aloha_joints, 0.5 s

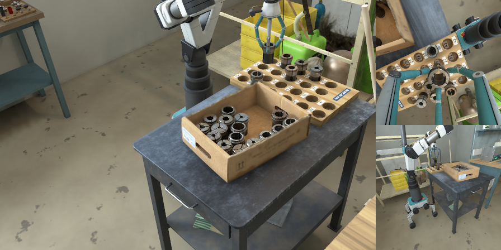R joints 129 24 -92 126 118 -83 -24, 424 36 967, 0 0 -100, -56 83 0, 50, tips 0 -31 198, 27 16 199, -28 16 199. Torso joints 224. Base. Camera 1325 -1201 1771, -60 50 -62, 68 73 -8
[2.250, 0.413, -1.601, 2.201, 2.054, -1.448, -0.412, 0.29, 0.000, -0.031, 0.198, 0.027, 0.016, 0.199, -0.028, 0.016, 0.199, 0.224, 0.000, 0.000, 0.000]

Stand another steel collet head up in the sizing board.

[2.191, 0.431, -1.668, 2.263, 1.949, -1.372, -0.384, 0.20, 0.000, -0.012, 0.194, 0.002, 0.000, 0.190, -0.001, 0.002, 0.191, 0.224, 0.000, 0.000, 0.000]
